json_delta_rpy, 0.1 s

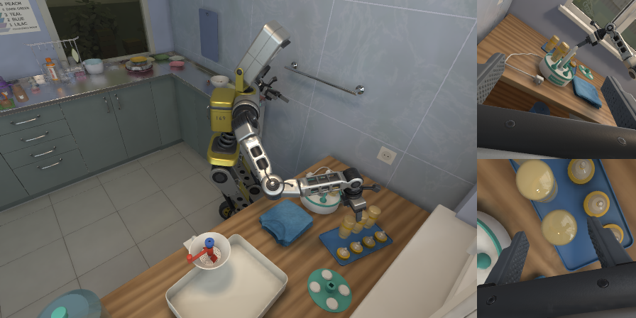R 529 -431 168, 34 8 -94, 23 -97 0, 67. L 251 307 305, 62 -78 -7, -70 -60 40, 110. Base. Camera 74 -1165 988, -4 78 -62, 100 7 3

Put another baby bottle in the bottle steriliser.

{"right": {"position": {"x": 1.0, "y": -0.3, "z": -6.3}}}
